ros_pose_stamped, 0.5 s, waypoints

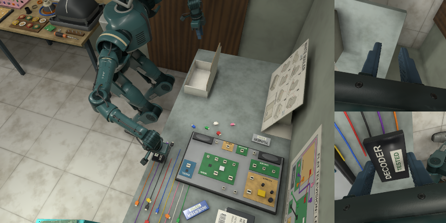R 416 -586 781, 0 21 -98, -100 0 1, 54. L 398 199 857, 21 -1 -98, 2 100 0, 30. Base. Camera 705 -1056 1876, -25 52 -81, 94 33 -7
right_pose: {position: {x: 0.4164, y: -0.5856, z: 0.7814}, orientation: {x: -0.703, y: 0.704, z: 0.076, w: 0.072}}
right_gripper: {position: 0.0541}
left_pose: {position: {x: 0.3977, y: 0.1995, z: 0.8569}, orientation: {x: 0.011, y: 0.994, z: -0.002, w: 0.106}}
left_gripper: {position: 0.0298}
base: {forward: 0.0000, left: 0.0000, turn_left: 0.000}

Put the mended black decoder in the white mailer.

right_pose: {position: {x: 0.4218, y: -0.5130, z: 0.8510}, orientation: {x: -0.581, y: 0.807, z: 0.063, w: 0.083}}
right_gripper: {position: 0.0486}
left_pose: {position: {x: 0.3977, y: 0.1995, z: 0.8567}, orientation: {x: 0.011, y: 0.994, z: -0.002, w: 0.106}}
base: {forward: 0.0000, left: -0.0002, turn_left: 0.000}
